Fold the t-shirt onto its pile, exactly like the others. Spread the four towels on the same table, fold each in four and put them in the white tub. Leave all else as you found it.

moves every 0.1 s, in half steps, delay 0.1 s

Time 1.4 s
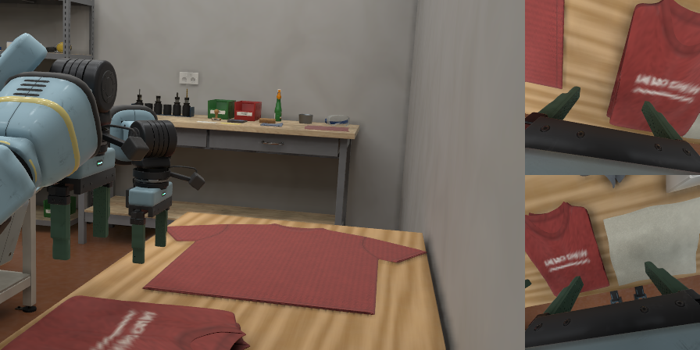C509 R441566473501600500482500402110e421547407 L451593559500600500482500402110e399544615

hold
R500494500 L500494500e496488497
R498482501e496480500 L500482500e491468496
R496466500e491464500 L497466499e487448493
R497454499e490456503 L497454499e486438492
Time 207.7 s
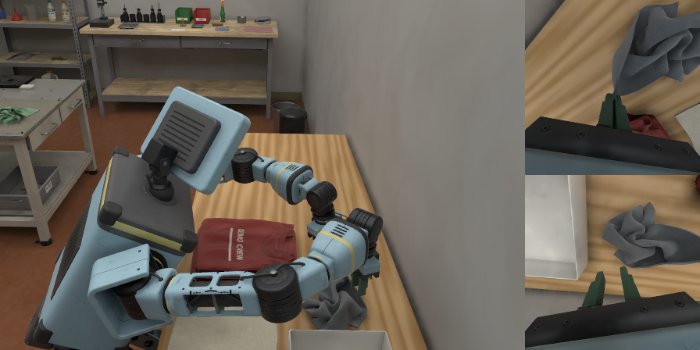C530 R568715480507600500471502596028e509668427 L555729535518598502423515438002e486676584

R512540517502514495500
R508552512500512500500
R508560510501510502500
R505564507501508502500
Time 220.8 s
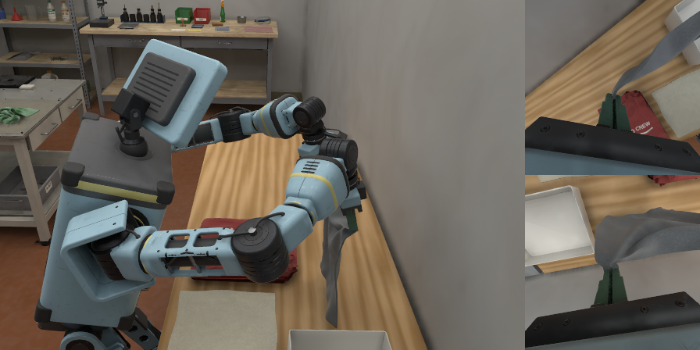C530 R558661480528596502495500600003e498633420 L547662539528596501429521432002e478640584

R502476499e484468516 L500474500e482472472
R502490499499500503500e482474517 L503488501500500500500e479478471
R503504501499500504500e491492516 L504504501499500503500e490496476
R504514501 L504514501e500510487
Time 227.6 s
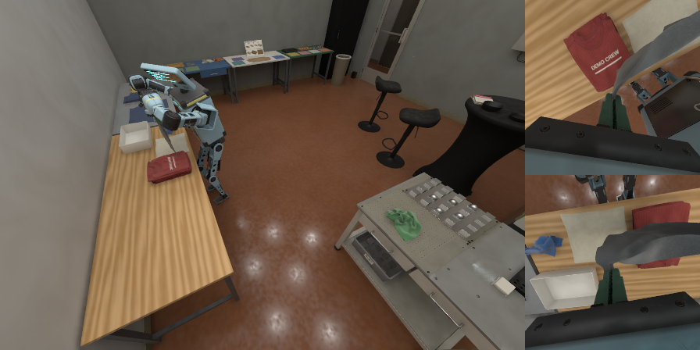C546 R267688613499600500551501414003e232652679 L303690563500600500532500595002e356653511

B499516498
B499517498
B499518498
B499520498
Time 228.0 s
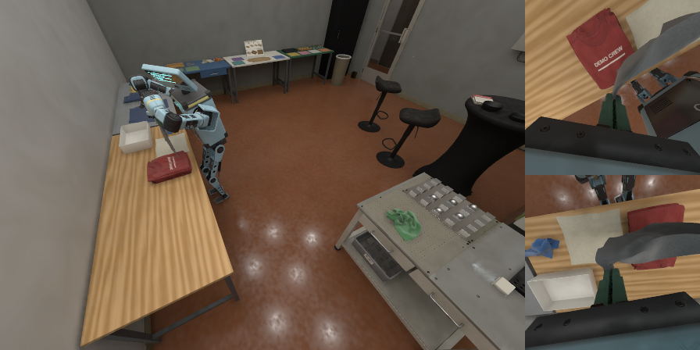C546 R272688608499600500551501414003e237652674 L308690558500600500533500595002e360653505

B499521498
B498522498
B498524497
B498525497
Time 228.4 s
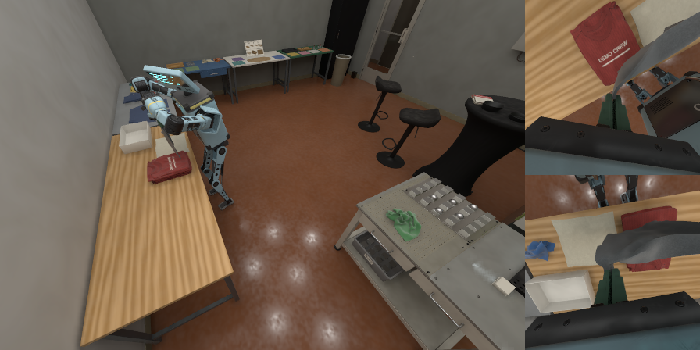C546 R278688601500600500550501414003e243652668 L313690551500600500533500594002e365653498

B499526497
B499527497
B498528497
B498529497
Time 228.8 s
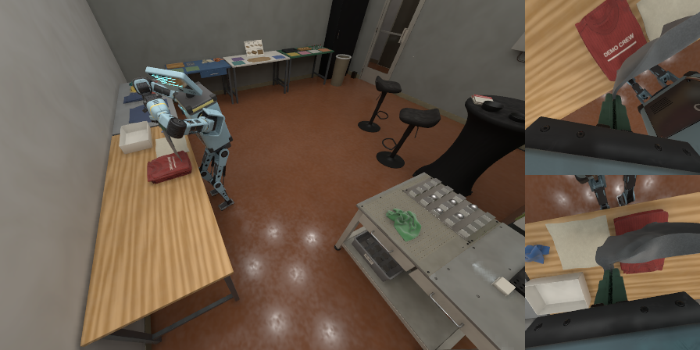C546 R285688592499600500550501413003e251652660 L320690542500600500534500594002e371653489

B498531497
B498532496
B498532496
B498533496
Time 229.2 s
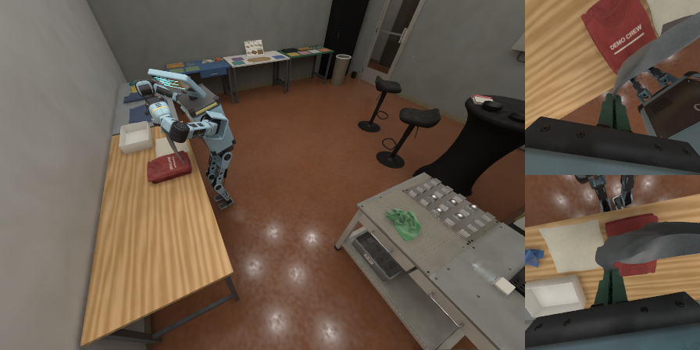C546 R294688582499600500549501413003e260652651 L328690532500600500535500594002e378653478

B498534497
B498535496
B498536496
B497536496
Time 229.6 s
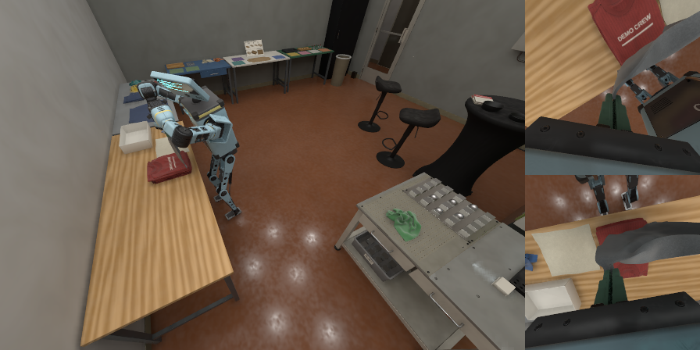C546 R303688571499600500548501412003e270652640 L336689520500600500536500593002e386653466

B497537496
B498537496
B498538496
B498538496
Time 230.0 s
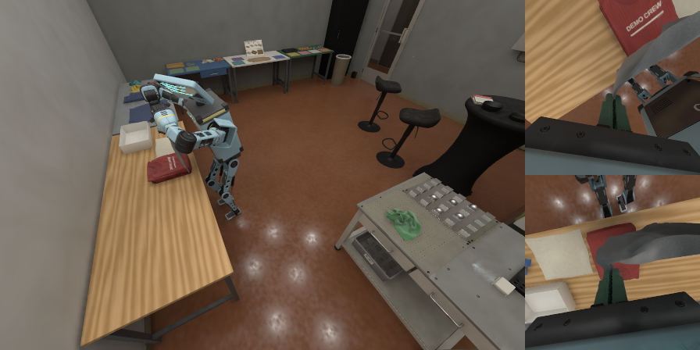C546 R313688559499600500546501411003e280652629 L346689508500600500537501593002e395653453

B497539496
B497539495
B498540495
B498540496
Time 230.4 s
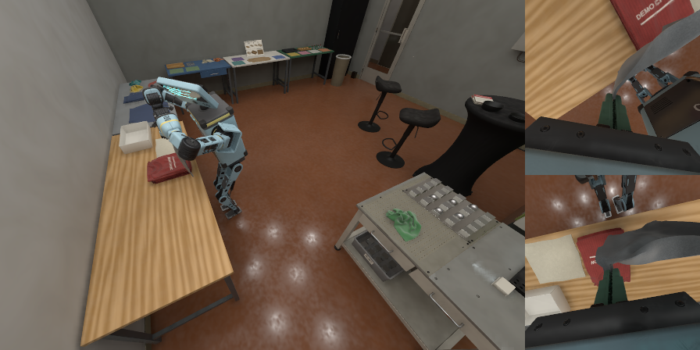C546 R323688547499600500545501411003e291652616 L355689495500600500539500592002e403653439

B497540496
B497540495
B498540495
B498540496
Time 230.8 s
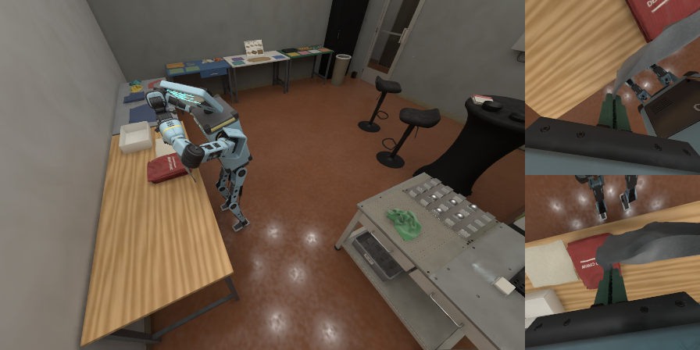C546 R333688533499600500544501410003e303652603 L365690481500600500540500592002e412653425

B497540496
B497540496
B498541495
B498541495
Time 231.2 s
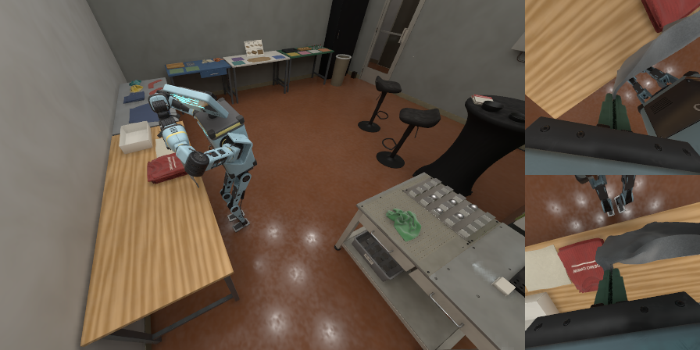C546 R343688519500600500543501410003e314652590 L374690467500600500541500591002e421653410

B497539496
B497539496
B498539496
B498539495
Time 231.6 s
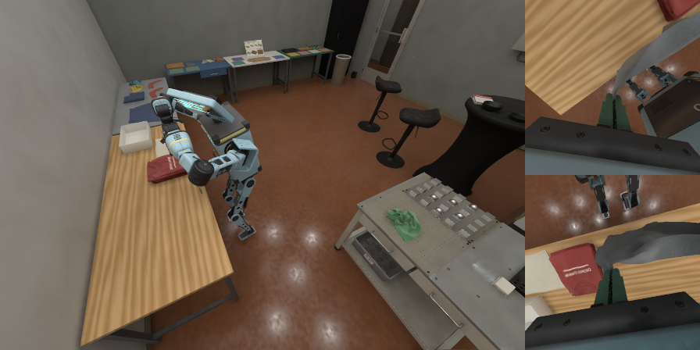C546 R353688506499600500542501409003e324652577 L383690453500600500542500591002e429653396

B498538496
B497538496
B497537496
B498537496
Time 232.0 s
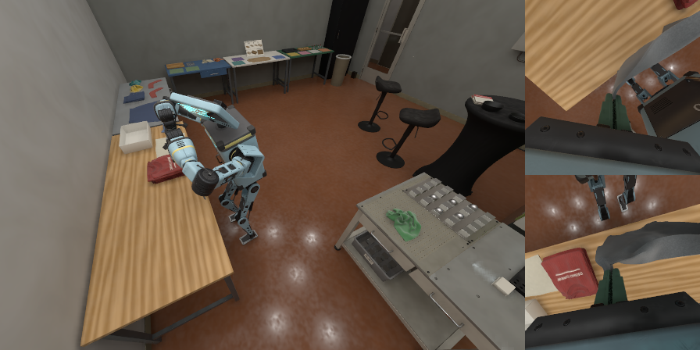C546 R362688492500600501540501409003e335652564 L392690439500600500543500590002e437653381

B498536496
B498535496
B498535496
B498534496
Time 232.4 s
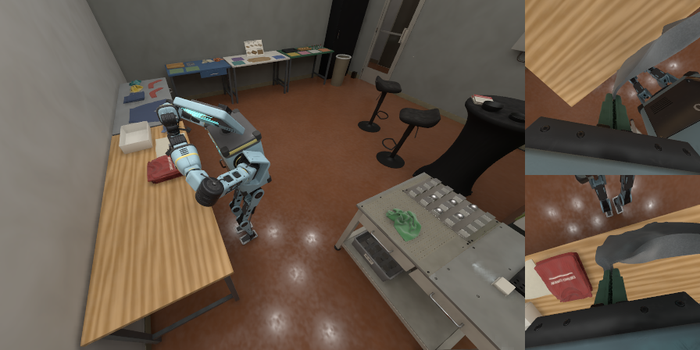C546 R371688480500600501539501408003e344652552 L400690426500600500545500590002e444653368

B498533496
B498532496
B498531497
B498530497
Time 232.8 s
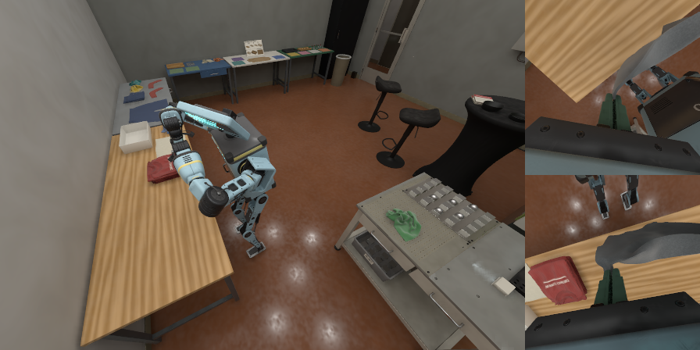C546 R379688468499600501538501408003e353652540 L407690414500600500546500589002e450653355

B498529497
B498528497
B498527497
B498526497
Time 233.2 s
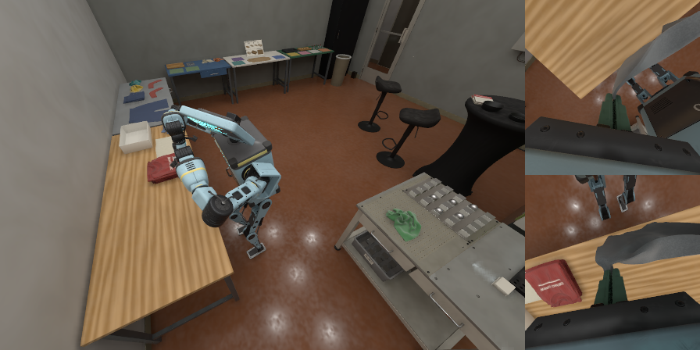C546 R385688458499600501537501407003e360652530 L413690404500600500546500589002e456653344

B499525497
B499524497
B499523497
B498521498
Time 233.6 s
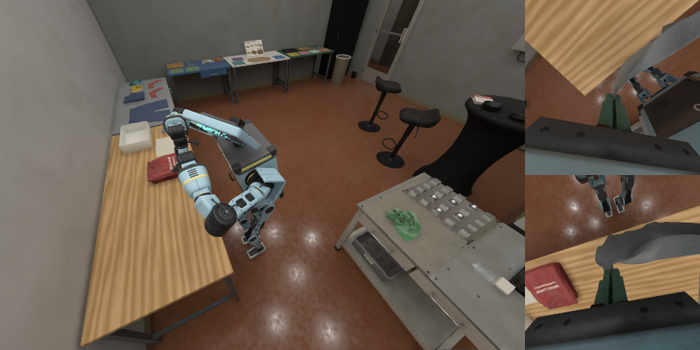C546 R391688450499600501536501407003e367652521 L418690395500600500547500588002e461653335

B498520498
B499518498
B499517498
B499516498
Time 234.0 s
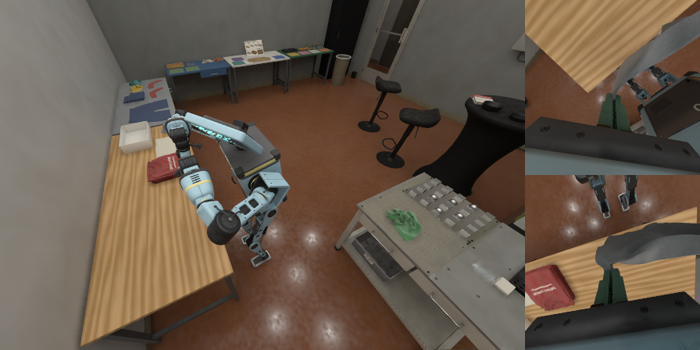C546 R395688443499600501536501407003e372652515 L422689388500600500548500588002e464653327

B499515498
B499513499
B499511499
B500510499
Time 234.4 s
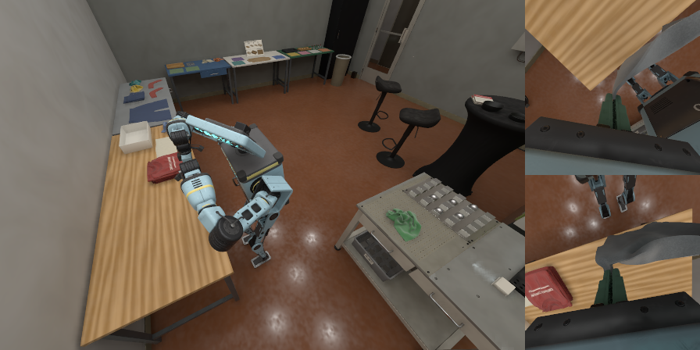C546 R398688438499600501535501406003e375652509 L425690383500600500548500588002e467653321

B500509499
B499507499
B499506499
B500504500
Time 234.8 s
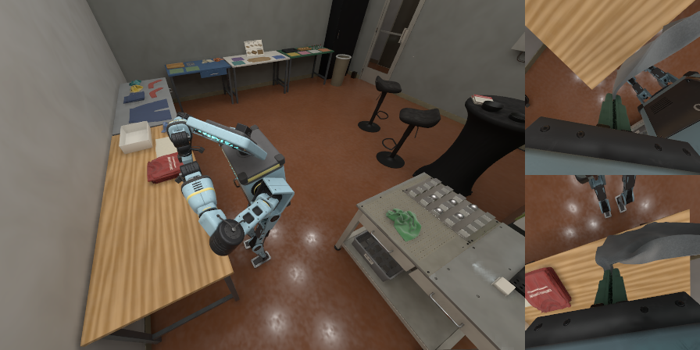C546 R400688435500600501535501406003e377652506 L426690380500600500549500587002e469653318

B500503500
hold
hold
hold
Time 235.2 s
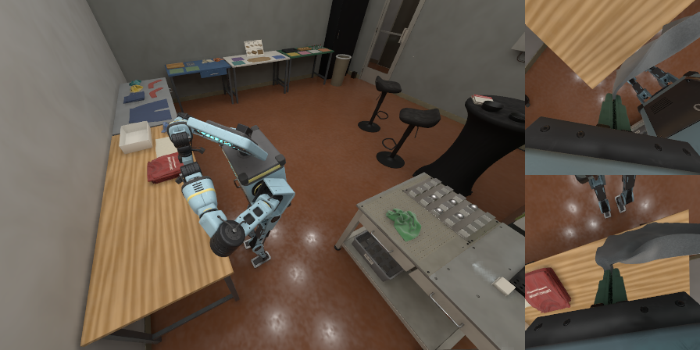C546 R400688434500600501535501406003e378652505 L427690379500600500549500587002e469653317

hold
hold
hold
hold
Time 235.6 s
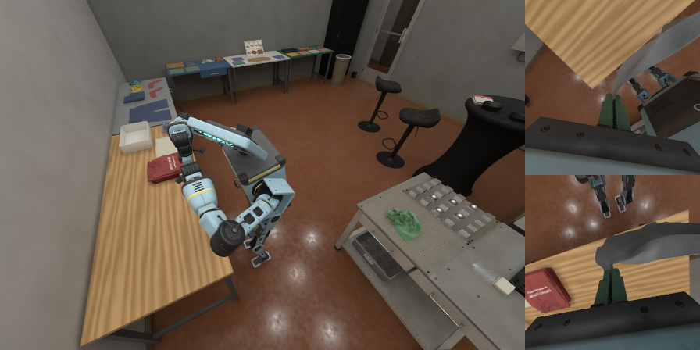C546 R400688434500600501535501406003e378652505 L427690379500600500549500587002e469653317

hold
hold
hold
hold
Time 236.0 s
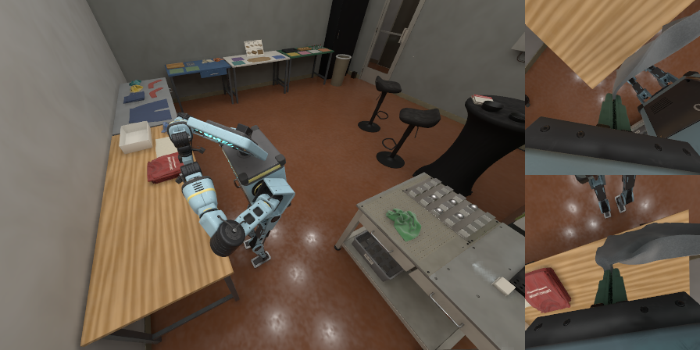C546 R400688434500600501535501406003e378652505 L427690379500600500549500587002e469653317

hold
hold
hold
hold
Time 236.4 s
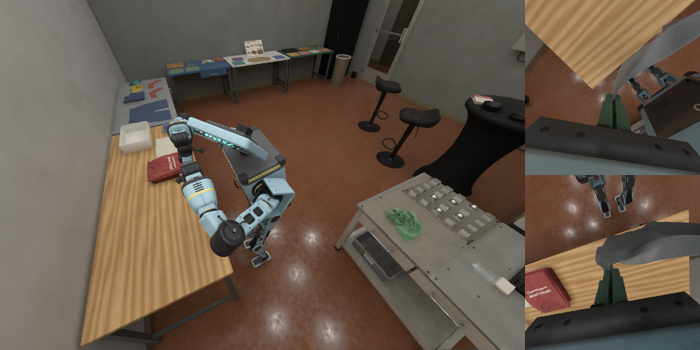C546 R400688434500600501535501406003e378652505 L427690379500600500549500587002e469653317

hold
hold
hold
hold
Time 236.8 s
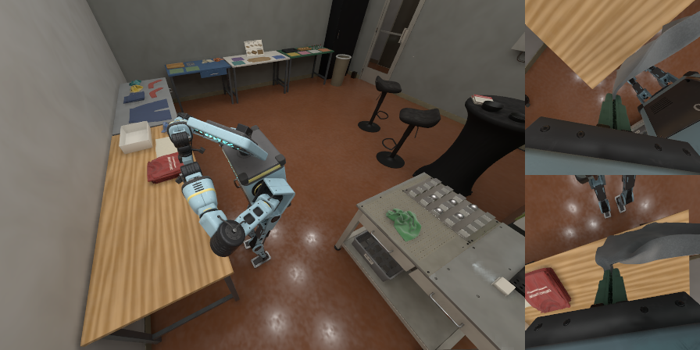C546 R400688434500600501535501406003e378652505 L427690379500600500549500587002e469653317

hold
hold
R498504500 L498504500e494510497
R496520498502500498500e479538488 L496520498500500498500e471548491
R494540497502500496500e463572476 L494540497502500496500e449586486
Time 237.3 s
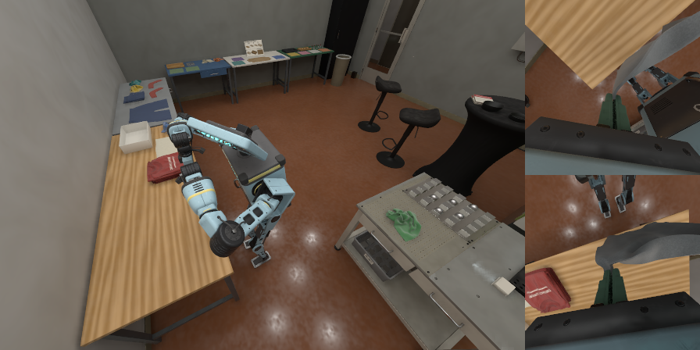C546 R400689434499600501535501406003e378652505 L427690379500600500549500587002e469653317

R496552498e459584473 L494552497e443598486
R500548500e465580474 L500550500e449592490
R506540503e471572475 L506542503e456580495
R508530503500500502500e477562475 L506530503498500502500e462564500
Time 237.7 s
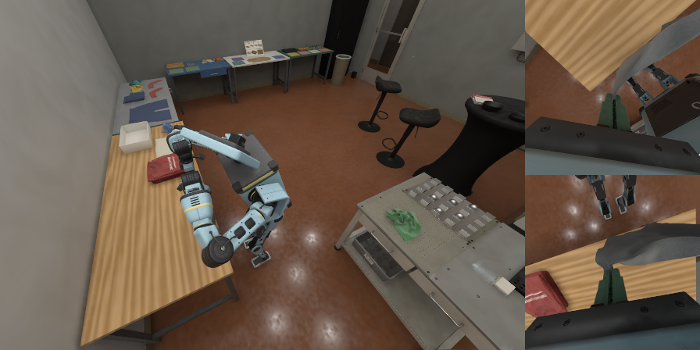C546 R399701434501600502535501406003e369669500 L426702378502600501548498588002e458674314

R506514503498500502500e484544478 L504514502e469544505
R504500502498500502500e493522487 L504500502498502502500e479522508
R502496500500500502500 Le494504503
L502502500500500500500
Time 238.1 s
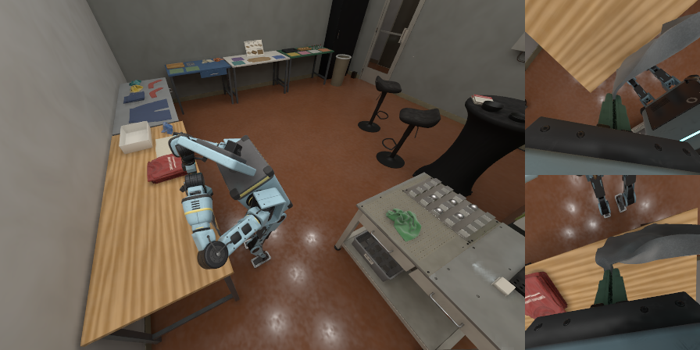C546 R401703434499600500535500406003e366679496 L427704379500600500549501587002e451684314

L500504498
R498504500
hold
hold
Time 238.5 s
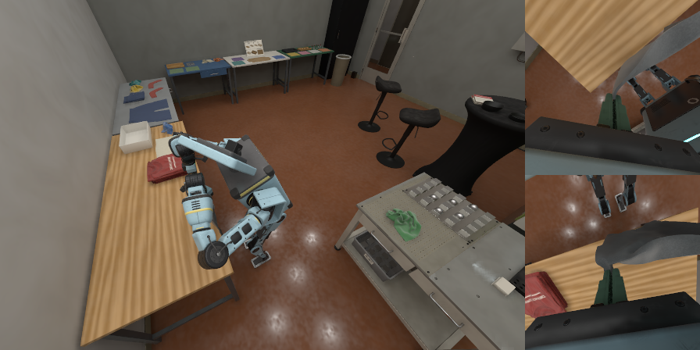C546 R400703434499600501535501406003e366679495 L427704379500600500549500587002e451684314

hold
hold
R502510486e503492494 L502510486e520500484
R503518470e505482489 L503518470500500502500e539496474
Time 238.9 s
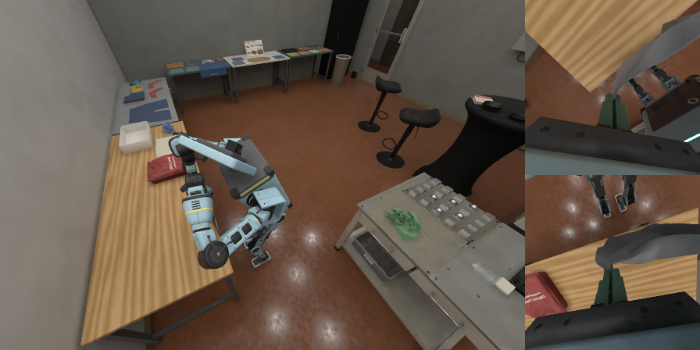C546 R401703434499600500535501406003e366679495 L427705379500600500549500587002e451684314

R505526458500500502500e508474483 L503526456e556492466
R504532450498498504500e510468481 L502532450500500502500e565492461
R496536449e508476479 L498536449500500502500e564492467
R489540452498500502500e501498474 L489540452498500504500e557496472
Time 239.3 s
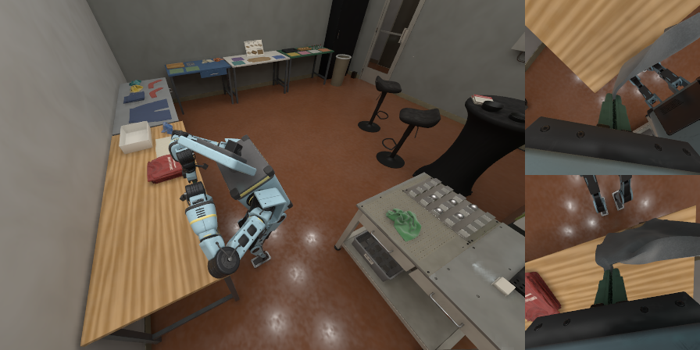C546 R401710424498600500536501407003e368674492 L427711369499600499548501588002e463683307

R480544462498500504500e496508483 L480542460e534512482
R471544469498500504500e492524485 L472542467500500504500
R465544470496500504500 L465544470497500506500
R461550469498500504500 L461548469
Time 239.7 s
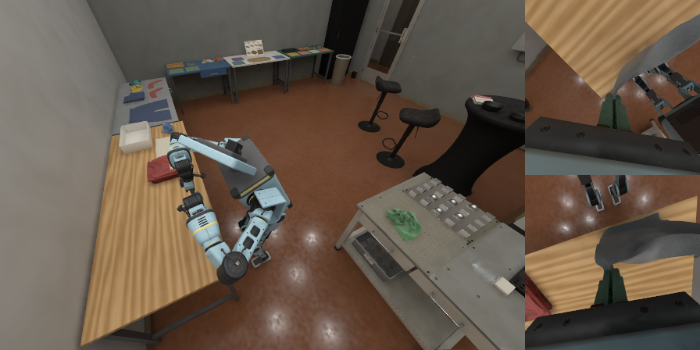C546 R396719416496600499536500407003e367675487 L422721360496600498548503588002e471685303

R459546469497500506500 L457544469497500506500
R457548471497500506500 L455548469
R455548471 L455548471497502506500
R455548473498500504500 L455546475497502506500e494520499
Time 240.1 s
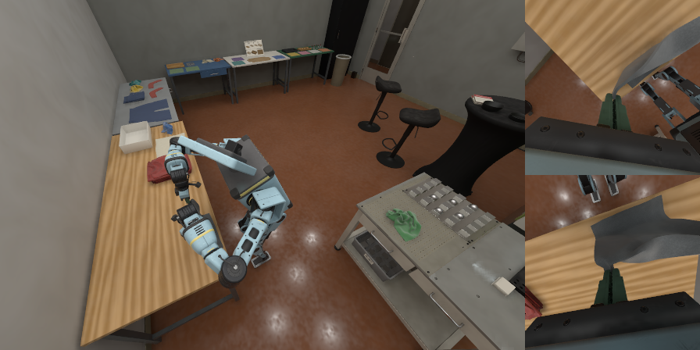C546 R387730409493600497536500407003e366682484 L413731353493600497548506588002e470692302

R455548475497500506500 L457546475497500506500e494516501
R456548477495500506500 L457546475497500506500
R458548477495500506500 L456548477497500506500
R456550479497500506500 L456552479497500506500
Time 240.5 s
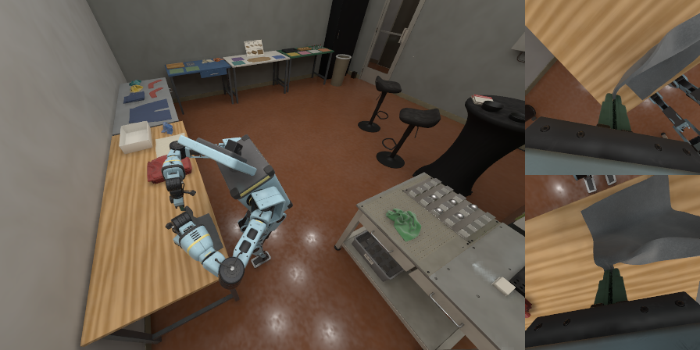C546 R377741403489599495536499407003e364688481 L403742348489599495548510587002e469696302

R456548479497500508500e497534488 L456548479497500508500
R456548479497500506500 L456546481497500508500
R456550481497500506500 L456548481497500506500
R456550481497500506500 L456548479497500506500
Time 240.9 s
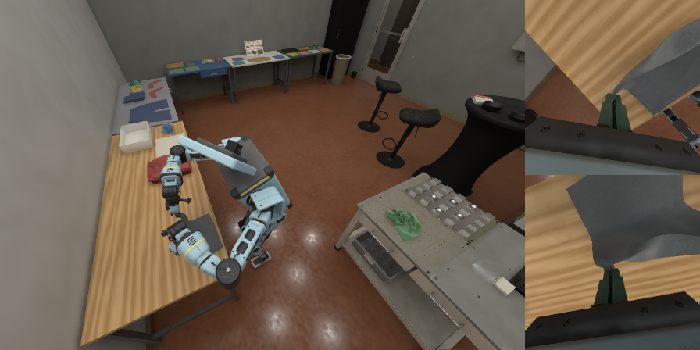C546 R367751399485599493536499407003e364695479 L393753343485599493547513587002e466702303

R458548481497500506500 L456548479497500506500
R456548479495500507500 L456548479497500506500
R456550479495500507500 L454548479497500508500
R456548481497500506500 L454548479495500507500
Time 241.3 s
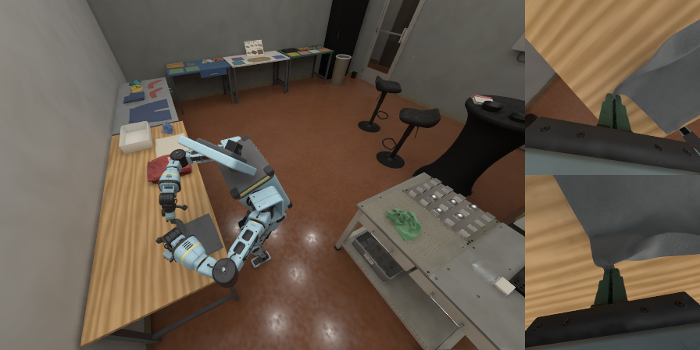C546 R357762394481598491536499407003e364702476 L383764339481598492547516587002e462708305

R456548481497500506500 L456546479495500507500
R456548479495500507500 L456546479497500508500
R456546477495500507500 L456546479497500508500
R454546479497500508500 L454546479497500508500
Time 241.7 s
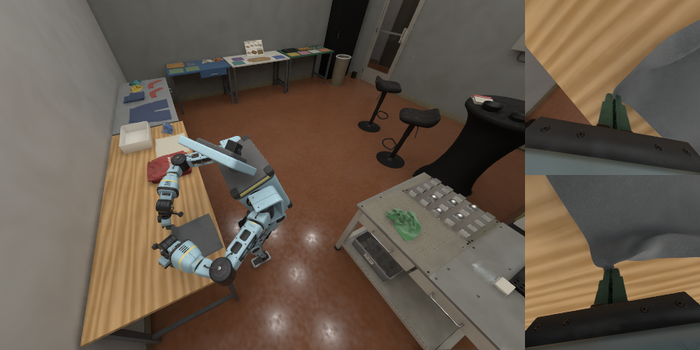C546 R347773390476596489537498407003e365708473 L373774334476597489545521587002e457713308

R454544479497500508500 L454546479495500507500
R454544479497500506500 L452544476495500506500
R452544476497500506500 L452542476497500506500
R452542476495500506500 L452540476497500506500
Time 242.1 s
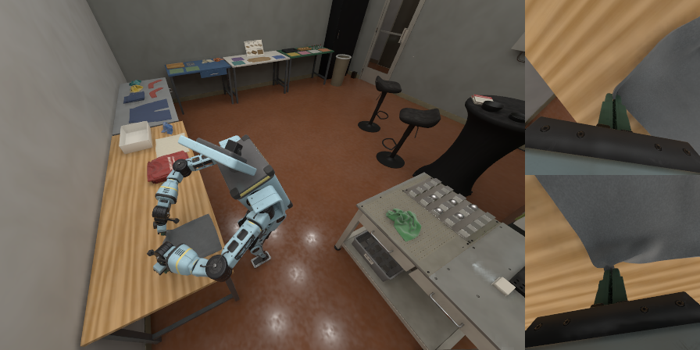C546 R337783385472595487537498407003e367714467 L363784329472595487545525586002e452719313

R456538479495500506500 L454538479497500506500
R460530481497500506500 L458530481497500506500
R468524484 L468524484497500506500
R477516487 L479516490
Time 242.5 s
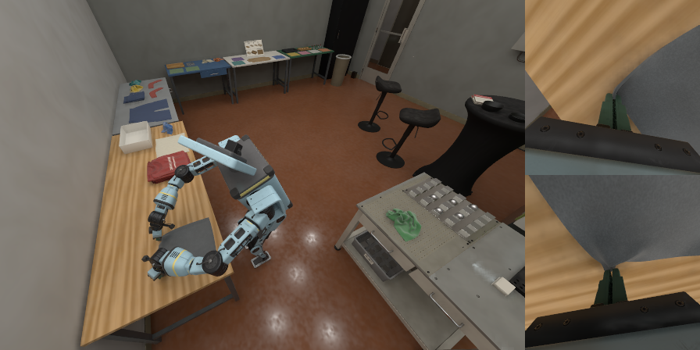C546 R327791381469594485537498407003e371720459 L353792325469594486544527586002e446724320

R489508493498500502500 L489508495
R498502498
R500500502
hold
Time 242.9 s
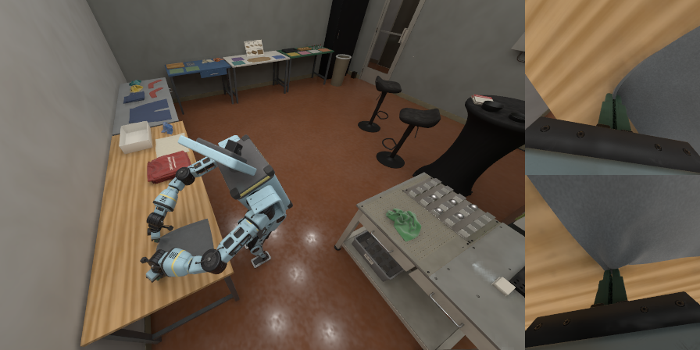C546 R325793379468593484537497407003e373722456 L351794324468594485543528585002e443725323

hold
R500500500500502500532 L500500498500500500533
hold
hold
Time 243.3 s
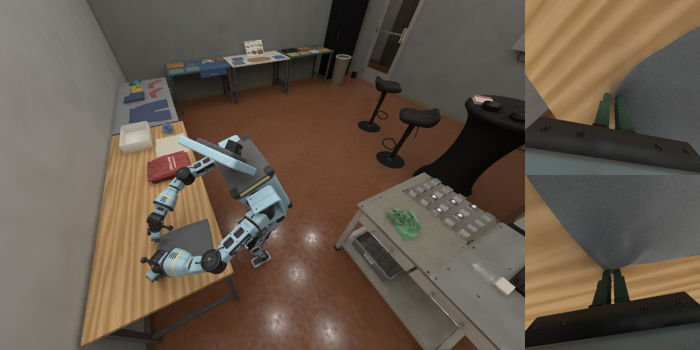C546 R325793379468593485536497407014e373722456 L351794324468594485543528585017e444725323

hold
hold
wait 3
R500498500 L502498500
R495488506502500500500 L503490494
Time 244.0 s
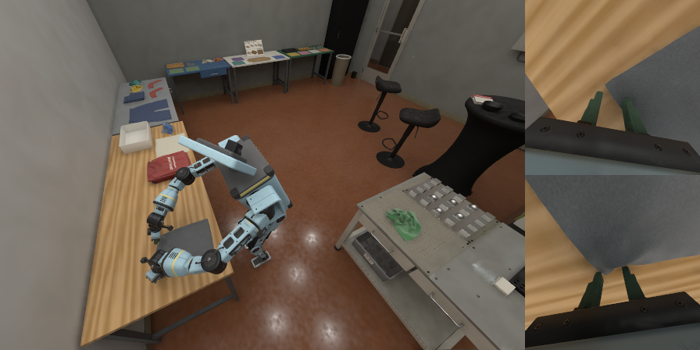C546 R325793379468593485536497407035e373722456 L351794324468593485543528585035e444725322

R493476511 L503478488e501482490
R495460509502500496500 L505460491500500496500
R501448508503498494500 L506446497503498494500
R505440511505490494500 L510440499505494493500
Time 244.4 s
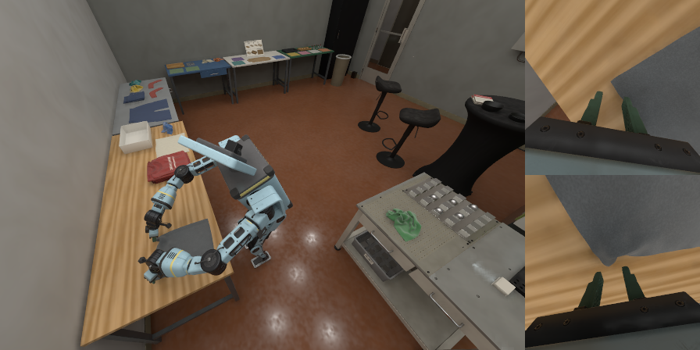C546 R324786381469594486536498407035e372719457 L352787322469594486544527586035e444721321

R506440517509484493500 L514440500507488493500
R510438519509480493500 L518438504507486493500
R515440524509480493500 L523440509507486493500
R521442529509480493500 L529442511507486493500
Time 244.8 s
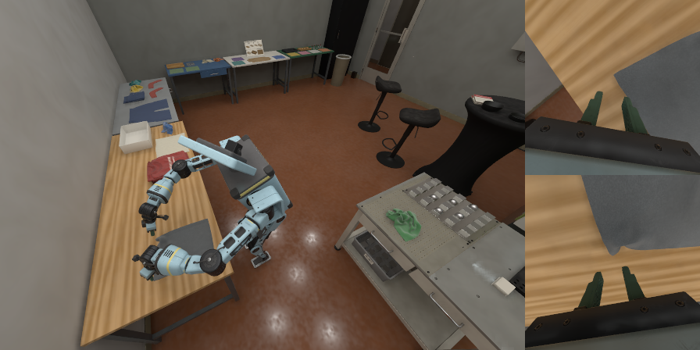C546 R326773385475596488548501412035e369711462 L355774322476596488537521590035e445715318

R523444531509480493500 L533444514509486493500e514468483
R524450533509480493500 L534448516509486493500
R525456531509482495500 L532456516507488493500
R521466525506488497500 L526470515505492494500
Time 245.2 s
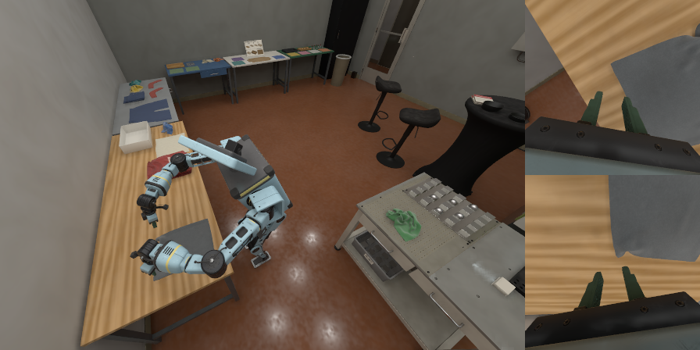C546 R331761392481598491561504421035e366704469 L363762326482598491528514595035e448709315

R516476518504492496500 L519476510502494496500
R509488511 L511488505502496498500
hold
hold
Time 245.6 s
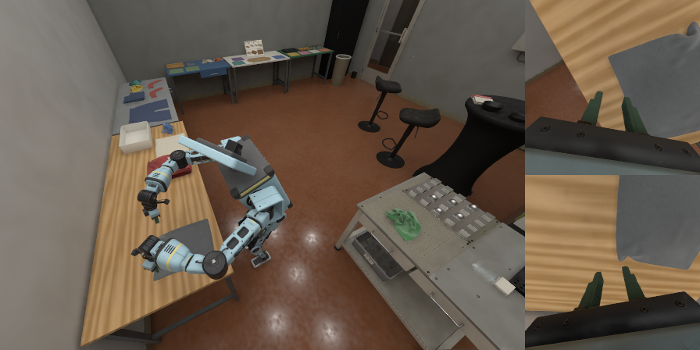C546 R334756396483598493565505424035e365701473 L366757327484598492525512596035e450707313

hold
R498512486500504500530
R497522472498508500500
R497534459496510502500
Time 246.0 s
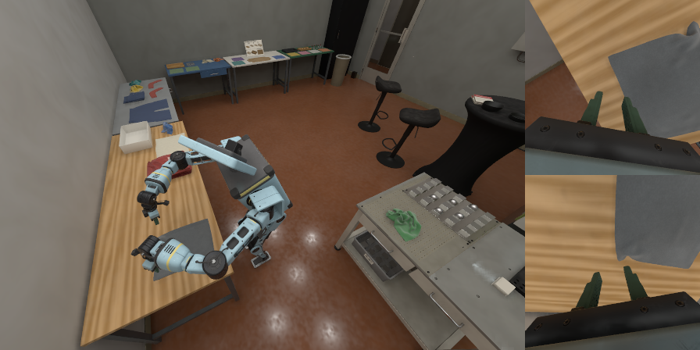C546 R334758393484598493563505423047e365701472 L366757327484598492525512596035e450707313

R495540455496514502500
R495548455496518502500
R495554457494518501500
R496558463494518501500
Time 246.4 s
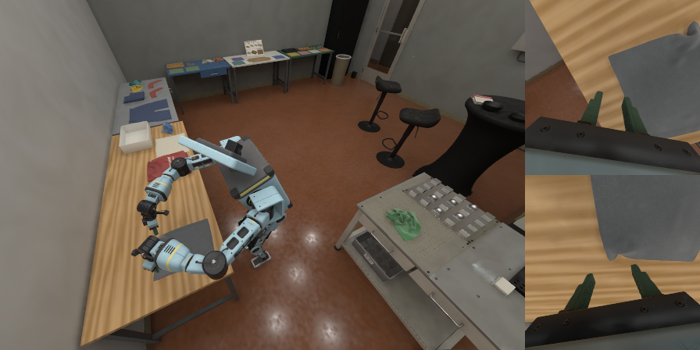C546 R333767384482598492554503416065e368707462 L366758327484598492525512596035e450707313

R497558472496518502500
R500562480496514502500
R502562486496508502500
R499560492
